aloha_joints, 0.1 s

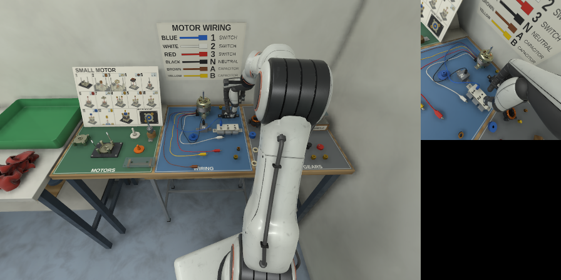R joints 27 24 91 12 48 -52, 672 -214 133, -12 8 -99, 99 -1 -12, 4, tips 21 48 177, 22 85 178, 9 61 105, -14 57 94, -30 56 84. Torso joints 500. Base. Camera 17 127 717, 64 -24 -73, -35 -94 0
[0.463, 0.425, 1.588, 0.210, 0.840, -0.906, 0.03, 0.021, 0.048, 0.177, 0.022, 0.085, 0.178, 0.009, 0.061, 0.105, -0.014, 0.057, 0.094, -0.030, 0.056, 0.084, 0.500, 0.000, 0.000, 0.000]

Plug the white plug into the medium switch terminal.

[0.371, 0.360, 1.677, -0.013, 0.707, -0.678, 0.03, 0.021, 0.048, 0.177, 0.022, 0.085, 0.178, 0.009, 0.061, 0.105, -0.014, 0.057, 0.094, -0.030, 0.056, 0.084, 0.500, 0.000, 0.000, 0.000]
